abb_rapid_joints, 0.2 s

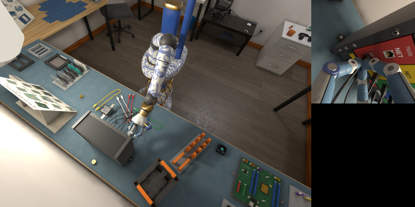R joints -37 50 -22 90 58 -14 32, 750 172 128, 84 -7 -54, 19 -89 42, 1, tips 0 -9 146, 3 2 143, -11 5 147. Torso joints 515. Base. Camera 952 372 953, -49 -18 -85, -44 89 7
MoveAbsJ [-36.8,49.5,-22.3,90.0,58.2,-14.1,31.7], vmax, fine, tool0;
g_MoveTo 1.2;
Set_thumb [0.0,-9.3,145.8];
Set_index [3.4,2.4,143.4];
Set_middle [-11.3,4.7,146.8];
Set_torso [515.3];
Set_base [0.0,0.0,0.0];

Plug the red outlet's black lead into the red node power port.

MoveAbsJ [-36.3,48.6,-20.9,91.5,56.4,-15.9,32.9], vmax, fine, tool0;
g_MoveTo 0.0;
Set_thumb [0.0,-3.5,143.3];
Set_index [0.0,0.1,142.5];
Set_middle [-0.5,0.2,142.1];
Set_base [0.7,0.0,-0.1];
